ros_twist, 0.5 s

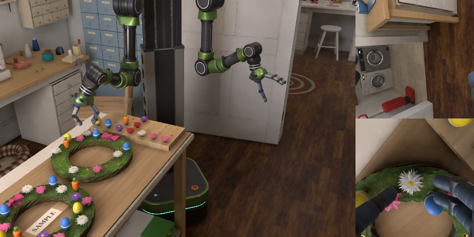R 378 -501 976, 0 0 -100, -13 99 0, 43, tips 0 -30 145, 12 30 146, -12 30 146. L 459 438 1048, 71 41 -56, -49 -28 -83, 126, tips 0 75 145, 12 -74 147, -12 -74 147. Base. Camera 1951 -511 1795, -85 25 -47, 28 96 0

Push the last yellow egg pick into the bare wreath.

right_twist: {linear: {x: -0.141, y: 0.082, z: 0.006}, angular: {x: 0.00, y: 0.00, z: -0.32}}
right_gripper: {position: 0.046}
right_thumb: {thumb_x: 0.000, thumb_y: -0.001, thumb_z: 0.002}
right_index: {index_x: 0.000, index_y: 0.000, index_z: 0.000}
right_middle: {middle_x: 0.000, middle_y: 0.000, middle_z: 0.000}
left_twist: {linear: {x: -0.001, y: 0.001, z: 0.000}, angular: {x: 0.00, y: 0.00, z: 0.00}}
left_gripper: {position: 0.126}
left_thumb: {thumb_x: 0.000, thumb_y: 0.000, thumb_z: 0.000}
left_index: {index_x: 0.000, index_y: 0.000, index_z: 0.000}
left_middle: {middle_x: 0.000, middle_y: 0.000, middle_z: 0.000}
cmd_vel: {linear: {x: 0.000, y: 0.000}, angular: {z: 0.000}}
